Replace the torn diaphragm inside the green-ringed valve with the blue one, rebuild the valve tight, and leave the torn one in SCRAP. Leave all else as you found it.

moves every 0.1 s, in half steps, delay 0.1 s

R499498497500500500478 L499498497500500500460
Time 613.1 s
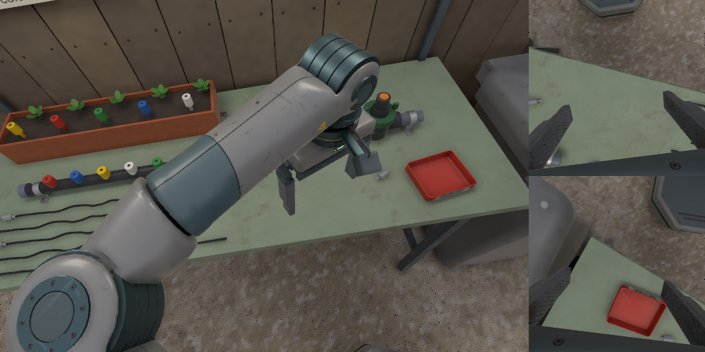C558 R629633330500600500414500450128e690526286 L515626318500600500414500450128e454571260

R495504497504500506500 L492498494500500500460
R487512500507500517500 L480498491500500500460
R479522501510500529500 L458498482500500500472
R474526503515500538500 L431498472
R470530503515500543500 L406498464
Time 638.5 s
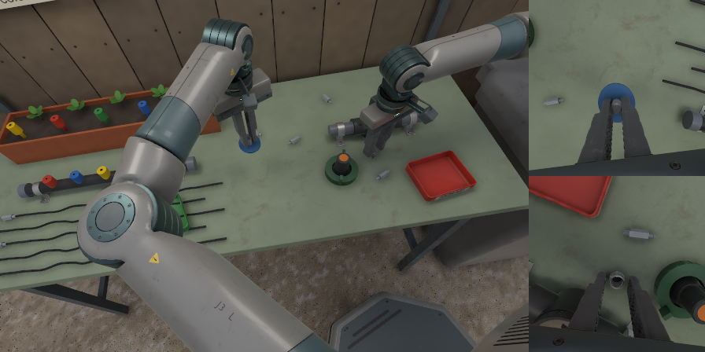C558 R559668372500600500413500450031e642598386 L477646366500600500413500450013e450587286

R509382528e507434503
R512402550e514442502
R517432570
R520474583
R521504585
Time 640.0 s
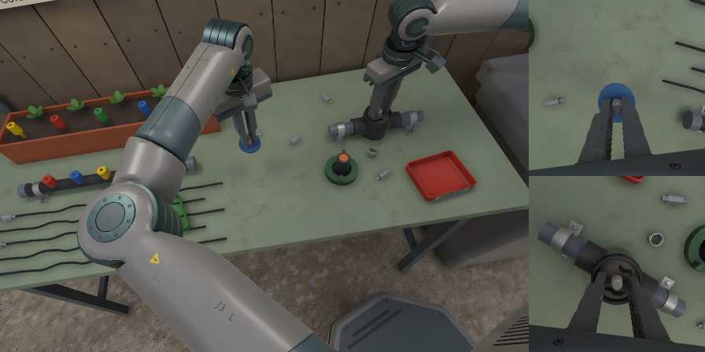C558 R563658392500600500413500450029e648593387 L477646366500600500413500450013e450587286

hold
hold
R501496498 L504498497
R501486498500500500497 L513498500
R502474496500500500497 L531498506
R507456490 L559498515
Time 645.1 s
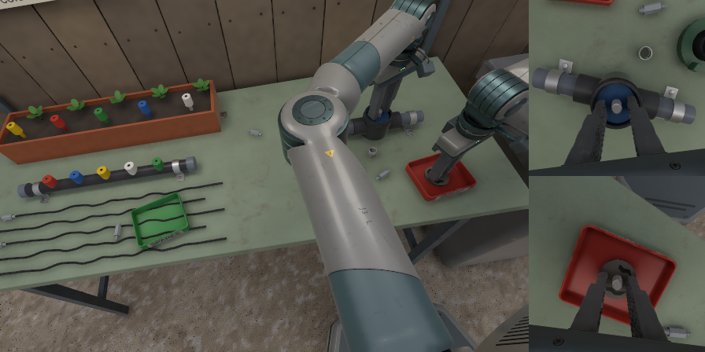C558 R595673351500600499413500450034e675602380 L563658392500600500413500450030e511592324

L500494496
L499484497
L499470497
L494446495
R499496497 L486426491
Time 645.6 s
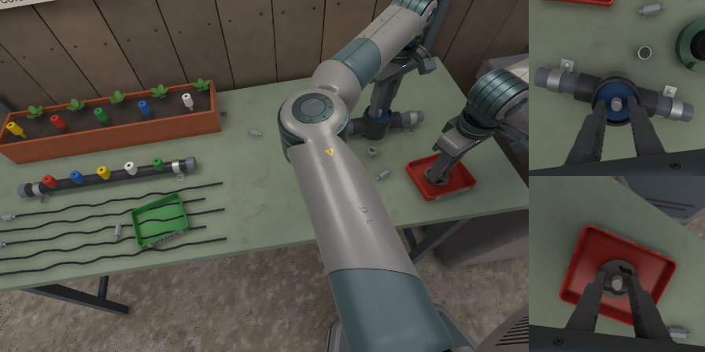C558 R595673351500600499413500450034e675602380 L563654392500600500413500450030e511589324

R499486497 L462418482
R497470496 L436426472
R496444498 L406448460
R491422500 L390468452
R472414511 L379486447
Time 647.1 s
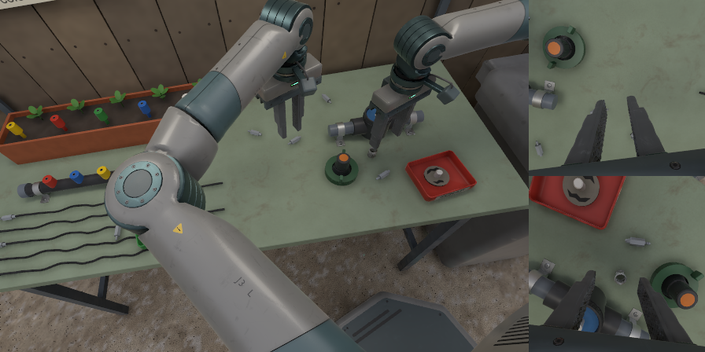C558 R560659370501600499413500450060e643594387 L497640365500600500413500450042e455584291

R488532506 L390498452500500500540
R497518501 L406496460500500500540
L423496466500500500540
R501502498 L448498475499500502519
L466498484
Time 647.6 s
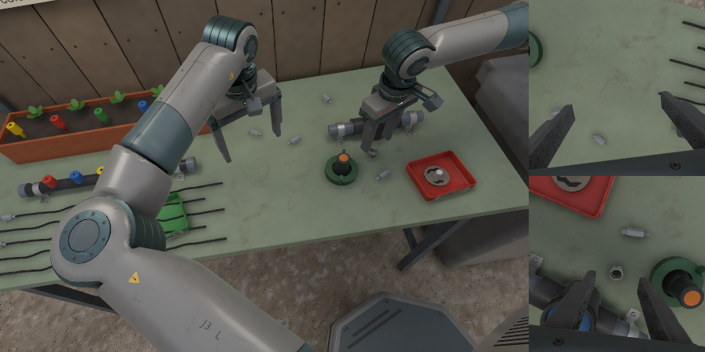C558 R558663371500600500413500450060e642597387 L478640357500600500413500450128e445584278

L482498491
hold
L499498497500500500500
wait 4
R503498499 L503498499
hold
L503498499
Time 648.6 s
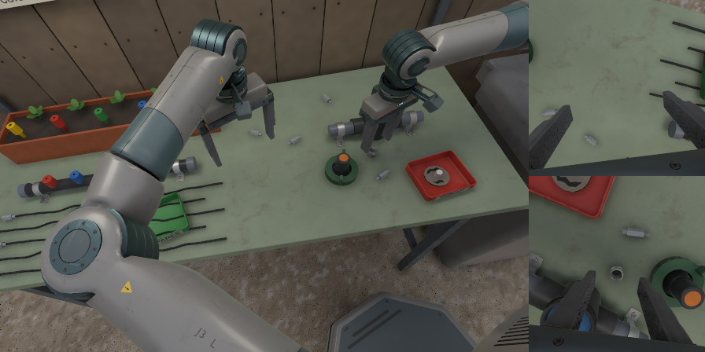C558 R558663371500600500413500450060e642597387 L476640356500600500413500450128e445584277

R503498499 L503498499
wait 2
R501510498500500500488
R499524497
R499542497
R501552498
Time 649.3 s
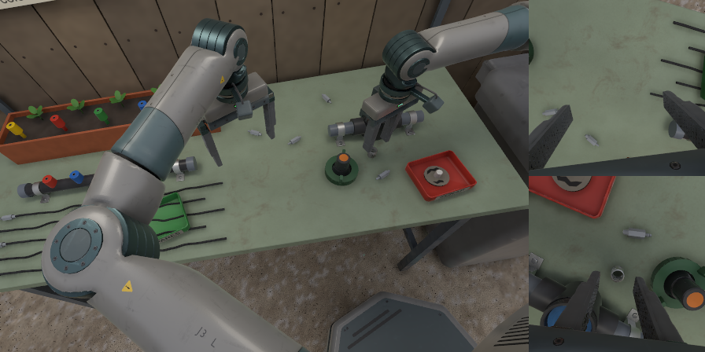C558 R559666371500600500413500450048e642599386 L476640356500600500413500450128e445584277

R501548498
R501536498
R501520498
hold
hold
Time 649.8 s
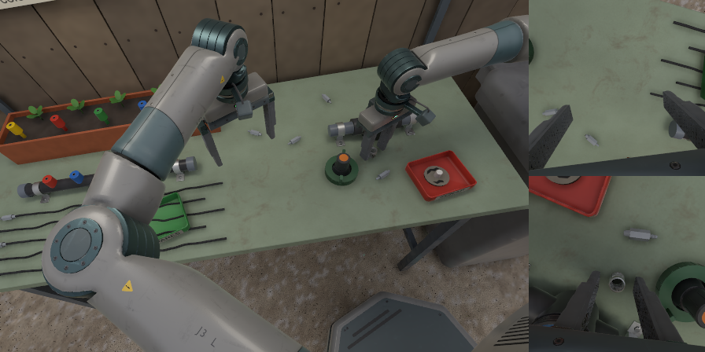C558 R558674371500600500413500450048e642603386 L476640356500600500413500450128e445584277

hold
R501498498500500500470
hold
hold
hold
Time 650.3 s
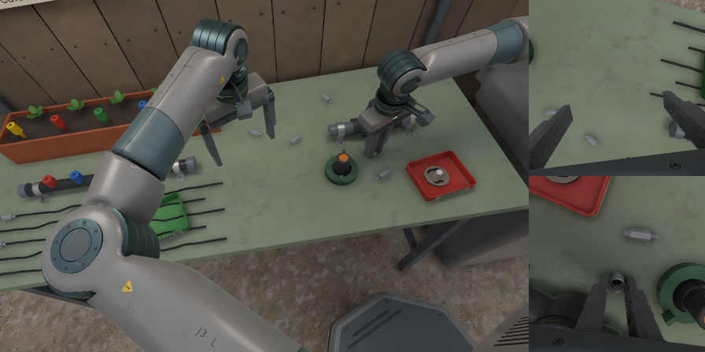C558 R559674371500600500413500450022e642603386 L476640356500600500413500450128e445584277

R501496498
R501488498502500501493
R501474498502500501504
R501448498e500468504
R502424501e497452505
R504400506
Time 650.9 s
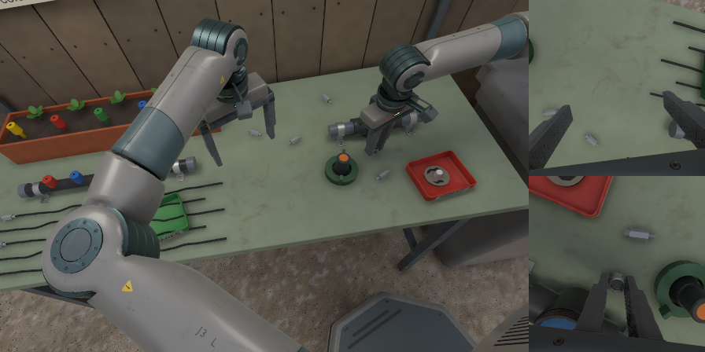C558 R559667372500600501413500450022e642599386 L476640356500600500413500450128e445584277

R504388515
R509394528498500499500
R511410543
R515440561
R518466573
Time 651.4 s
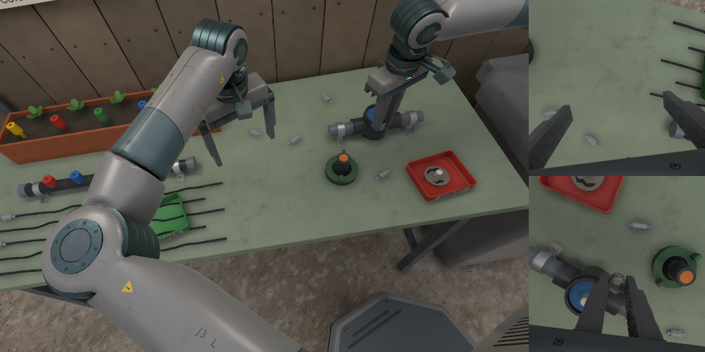C558 R560648378500600500413500450022e644588387 L476640356500600500413500450128e445584278

R518486573
R516496565
R511502547
R508504530
R505504513
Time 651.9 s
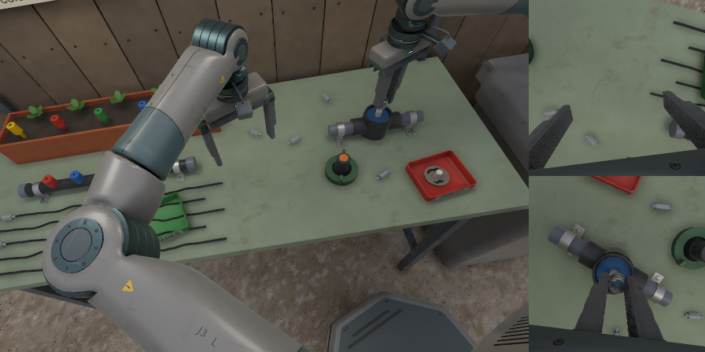C558 R563646391500600499413500450022e647587387 L476640356500600500413500450128e445584277

R503502504502500501500
hold
R501498498
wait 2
R499506497
R499516497
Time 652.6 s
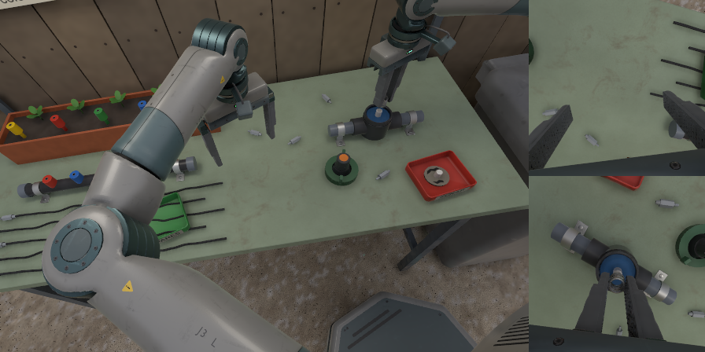C558 R563647392500600500413500450022e648588387 L476640356500600500413500450128e445584277

R500526496
R502528496
R502530496
R501532498
R501528498e496508500
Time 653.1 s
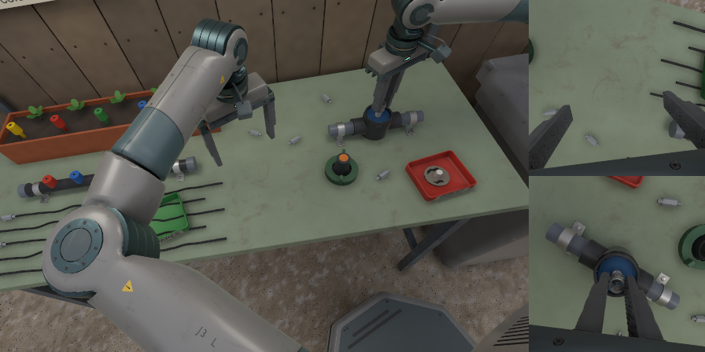C558 R563653392500600500413500450022e648591387 L476640356500600500413500450128e445584277

R501520498e496506500
R501510498
R501504498
hold
hold
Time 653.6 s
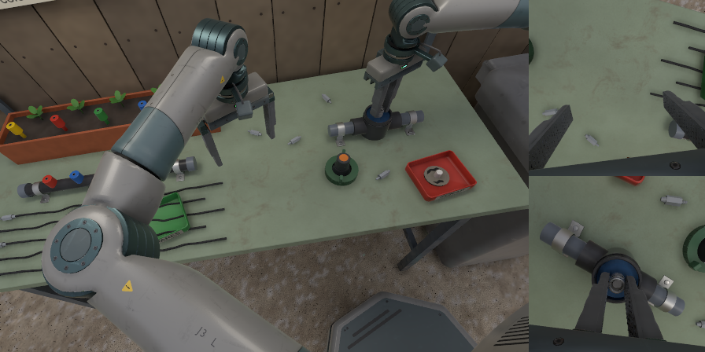C558 R563656392500600500413500450022e648592387 L476640356500600500413500450128e445584277

hold
R501498498500500500520
hold
hold
hold
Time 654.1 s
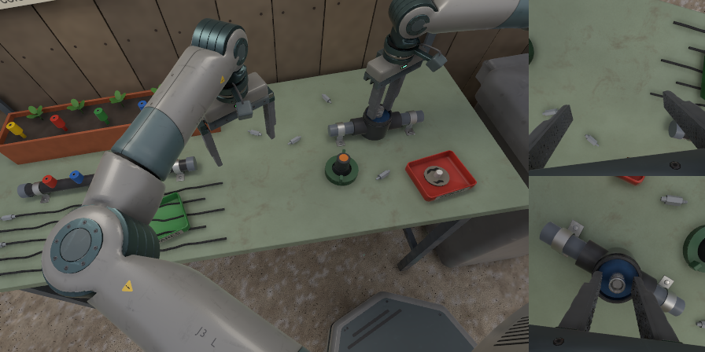C558 R563656392500600500413500450042e648592387 L476640356500600500413500450128e445584277

R501492498
R501482498
R498468495
R495454491
R484450477
R467454458
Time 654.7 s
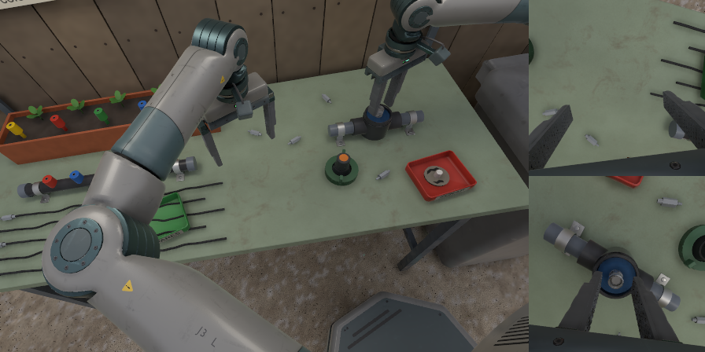C558 R562650391500600500413500450042e647589387 L476640356500600500413500450128e445584277

R449468436
R433478417
R424488408500500500528e416494500
R420496402e409492496
R424502404e408500494
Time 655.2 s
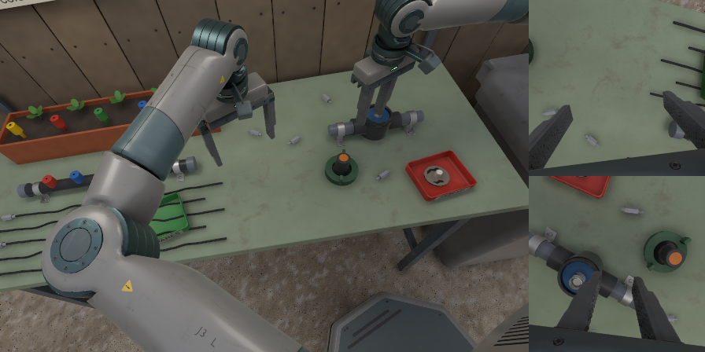C558 R549646375500600500413500450070e632586387 L476640356500600500413500450128e445584277

R428510410e409504490
R440520425e423514490
R455530441
R472534462
R487528481
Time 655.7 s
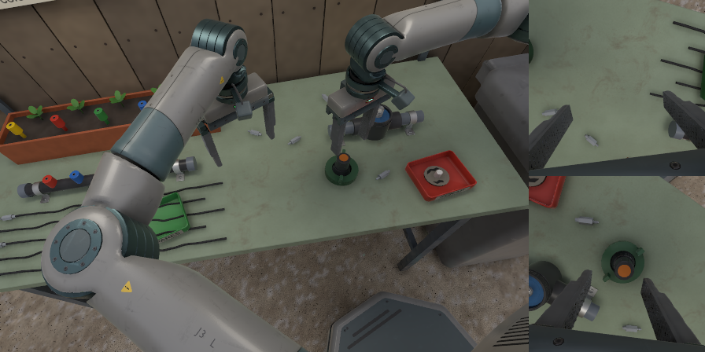C558 R537650360500600500413500450070e617588385 L476640356500600500413500450128e445584278

R495520491
hold
hold
hold
hold
R503510499500500500490
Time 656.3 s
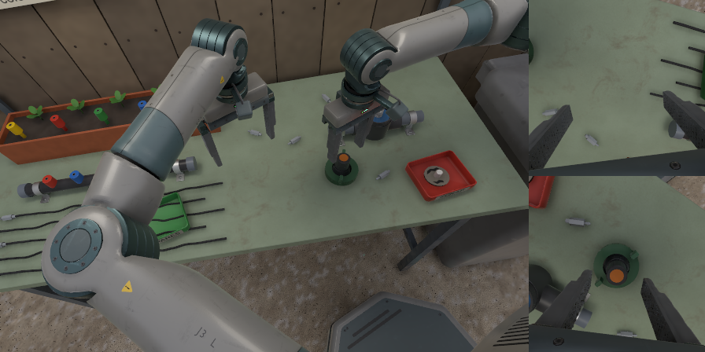C558 R536653359500600500413500450070e616590385 L476640356500600500413500450128e445584277

R500526500
R500546500
R500558500
R503552499
R501538498
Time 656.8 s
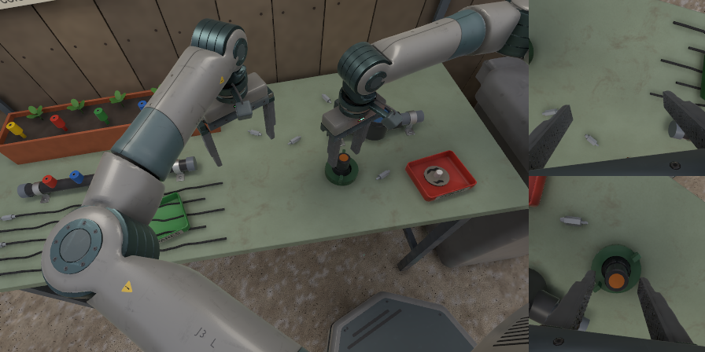C558 R536662359500600500413500450060e616596384 L476640356500600500413500450128e445584277

R501518498
hold
hold
hold
R503500499500500500464
hold
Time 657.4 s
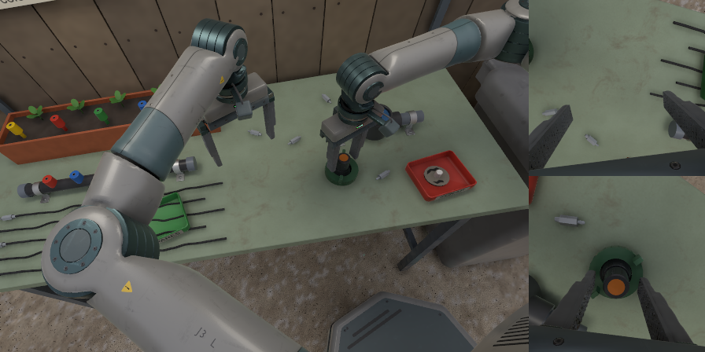C558 R535665359500600500413500450060e616598384 L476640356500600500413500450128e445584277

hold
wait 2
R503496499
R505492498
R505482498
R505466498
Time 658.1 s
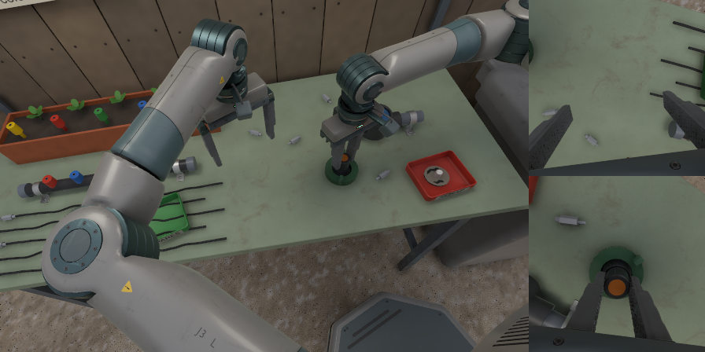C558 R536665359500600500413500450033e617597384 L476640356500600500413500450128e445584277

R503438499
R504410502
R510386511
R522378524e524426505
R539390543
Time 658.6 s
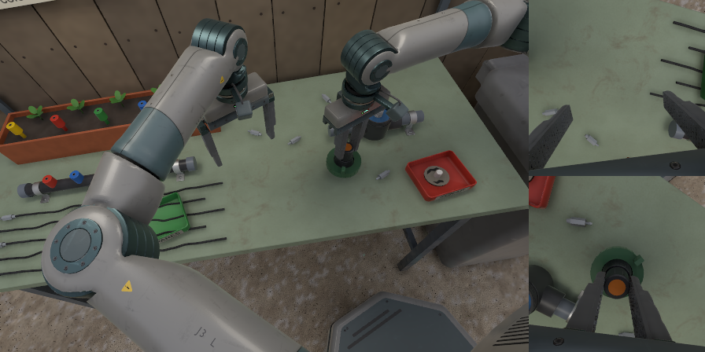C558 R537649360500600500413500450033e618587385 L476640356500600500413500450128e445584277

R557410562
R571444583
R581470594
R584488598
R581496594
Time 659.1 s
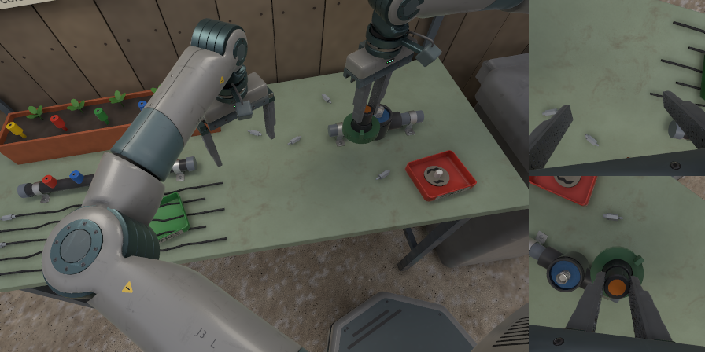C558 R549635376500600499413500450033e635581387 L476640356500600500413500450128e445585277

R570500580
R558502565
R539504543
R525506527e521498499
R512504512e509500500
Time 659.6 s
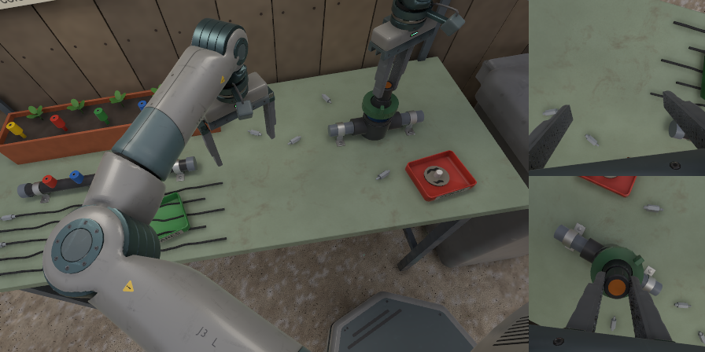C558 R562636391500600499413500450033e646582387 L476640356500600500413500450128e445585277

Re500496500
hold
hold
hold
hold
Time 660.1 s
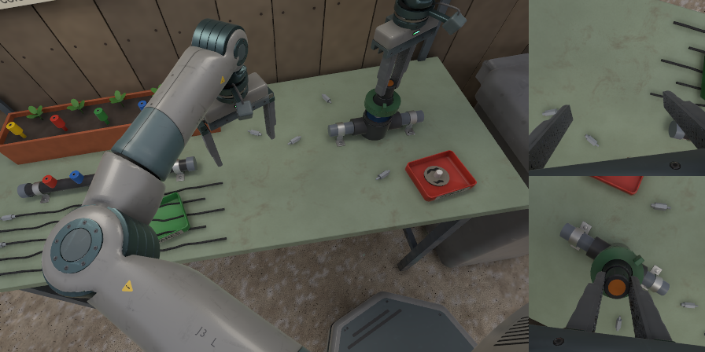C558 R563636392500600500413500450033e647582387 L476640356500600500413500450128e445584277

hold
R501506498
R501518498
R501534498
R502542496
R502542496
R501534498
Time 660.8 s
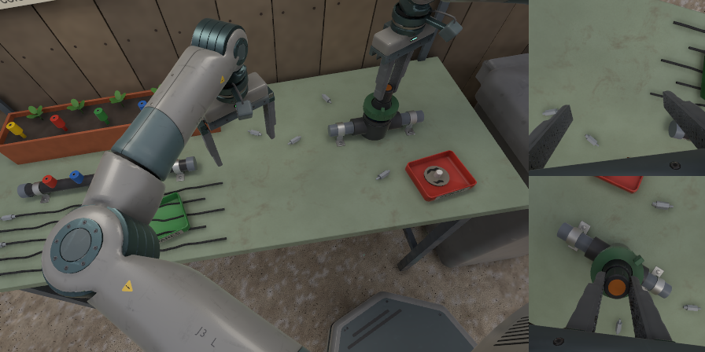C558 R563642392500600500413500450033e647586387 L476640356500600500413500450128e445584277

R501524498
R501518498
hold
hold
hold
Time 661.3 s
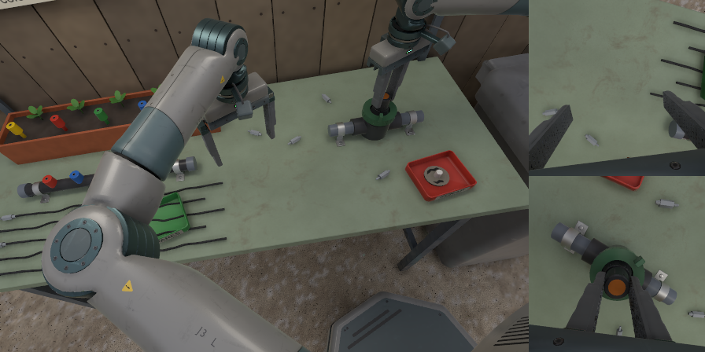C558 R563647392500600500413500450033e648588387 L476640356500600500413500450128e445584277

R501500498500500500540
R501500498500500500540
R501498498500500500540
R501498498500500500540
R501498498500500500533
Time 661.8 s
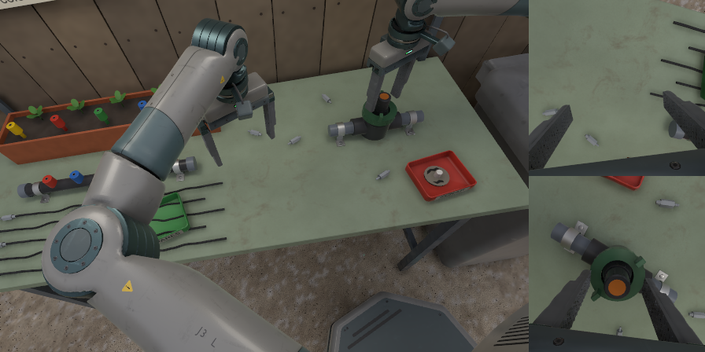C558 R563647392500600500413500450073e648588387 L476640356500600500413500450128e445584277

hold
hold
hold
R502498496
R508496493
R519496487
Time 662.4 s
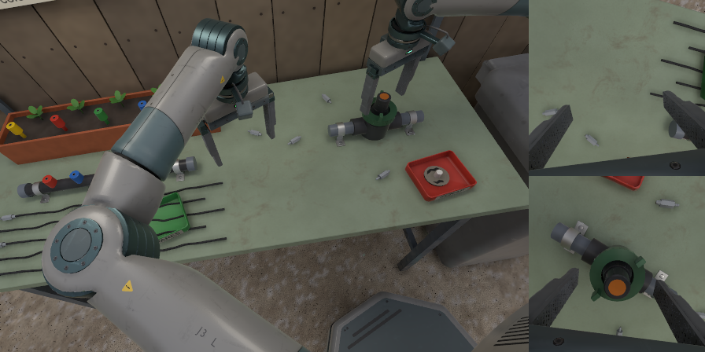C558 R563647392500600500413500450106e648588387 L476640356500600500413500450128e445584277

R540494477
R561494469
R577494473
R583496484
R567506494500500500500
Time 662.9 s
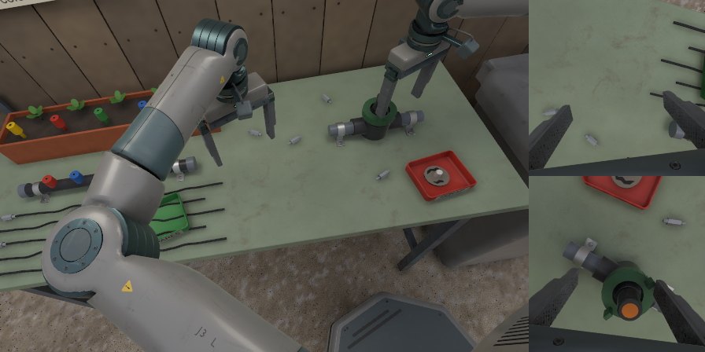C558 R575647388500600500413500450106e660588385 L476640356500600500413500450128e445584277

R547518498
R524526500
R508526497
R488516492500496500500
R471508486500492500500
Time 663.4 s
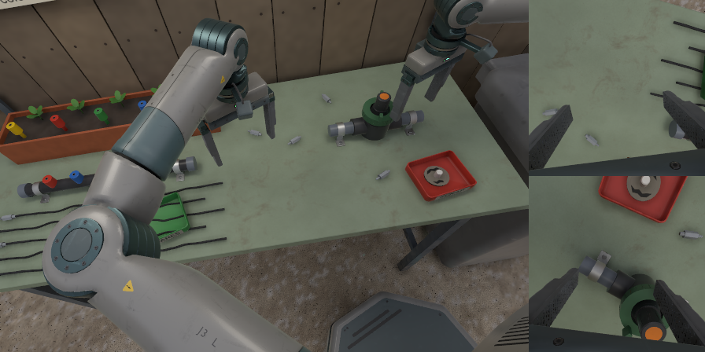C558 R581651388500600500414500450106e666591384 L476640356500600500413500450128e445584278

R448502493500486500500e447496513
R430500507500482500500
R418498541500478500500
R418498574502476501500
R436498607502474501500
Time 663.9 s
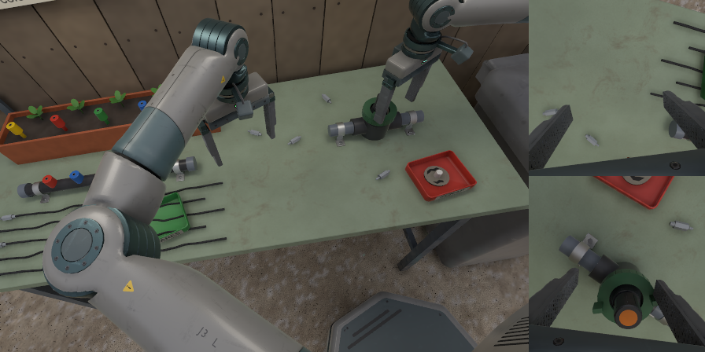C558 R567652392500600499421500439106e652590386 L476640356500600500413500450128e445584278

R461498623502474501500
R500498620502474501500
R535498603502474501500
R566498567502472501500e539494497
R584498529502472501500
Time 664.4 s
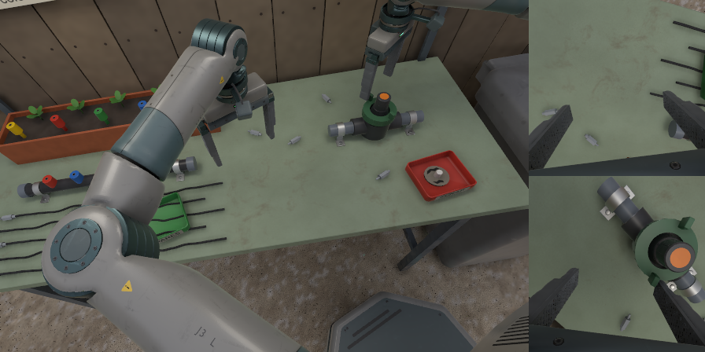C558 R567652415500600499435499424106e647590387 L476640356500600500413500450128e445584277

R589498480502474501500
R582500439502474501500
R559500409502474501500
R530500395500472500500
R486500398500472500500
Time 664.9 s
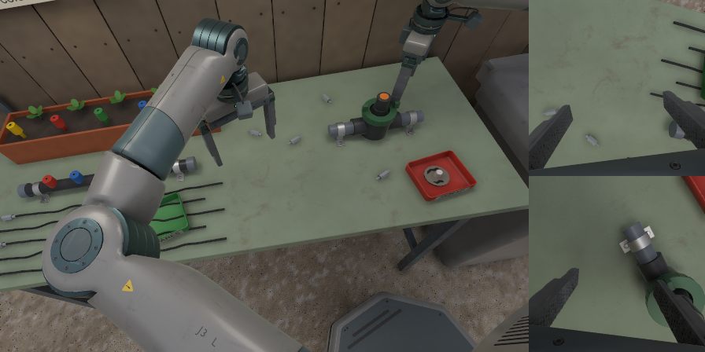C558 R582652404499600501451500413106e665590384 L476640356500600500413500450128e445584277

R450500414498472499500e455502510
R413500445499474497500e416496518
R391498483498474499500
R380498525498474499500
R385498560500472500500
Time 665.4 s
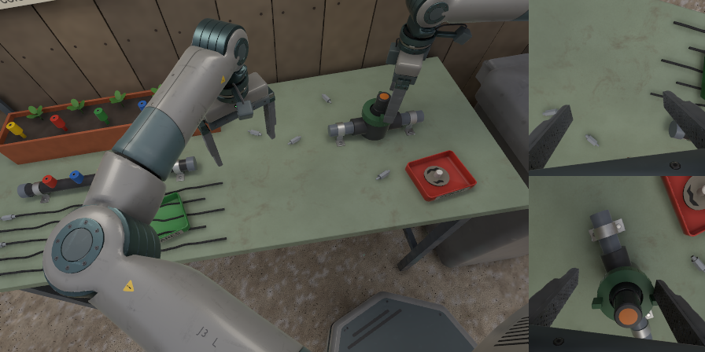C558 R565652395500600500469500405106e650590386 L476640356500600500413500450128e445585278

R409498588500472500500
R440498602502474501500
R485498601502474501500
R527500588504474502500
R566500556504474502500e544494501
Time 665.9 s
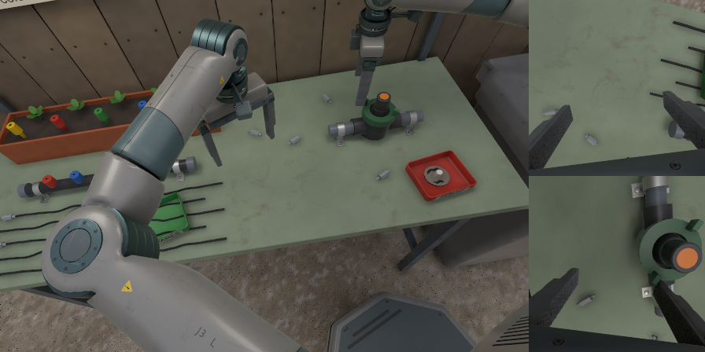C558 R554652414501600499489499401106e634590387 L476640356500600500413500450128e445584277

R593500522502474501500
R603498483502474501500
R597500449500472500500
R571500421500472500500
R538500403500472500500
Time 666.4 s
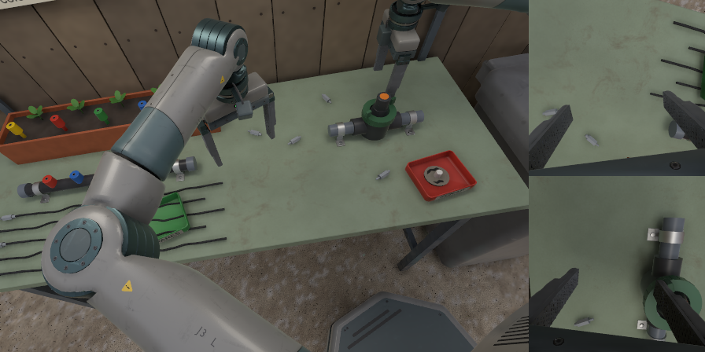C558 R573653411500600501508501400106e654590386 L476640356500600500413500450128e445584277

R489500402498474499500
R446498410498474499500
R404498436498474499500e408498512
R376498463500472500500
R368498499500472500500
